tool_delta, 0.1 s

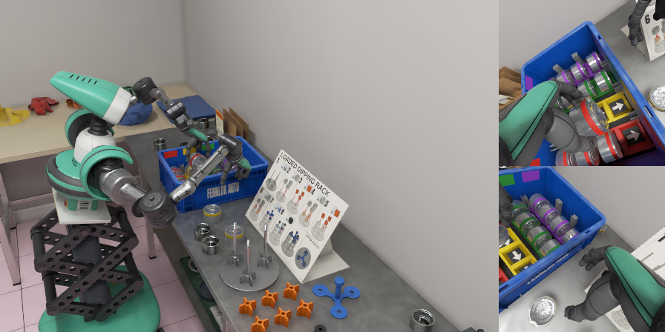R -58 896 1510, -31 95 5, 64 16 75, 74, tips 15 2 125, 24 91 125, 6 91 125, -10 40 66, -22 39 60. L -199 882 1645, -12 98 -18, -85 -20 -49, 59, tips 14 -8 125, 24 -83 126, 6 -82 125, -10 -43 56, -22 -42 51. Base. Camera 1059, 1 49 87, 100 -1 0

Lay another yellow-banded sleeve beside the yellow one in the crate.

R482476529497486475501t500500500i500500500m500500500r500500500l501499499 L524528539488491506485t503464493i499518498m499519495r500500500l500500500 B500500500
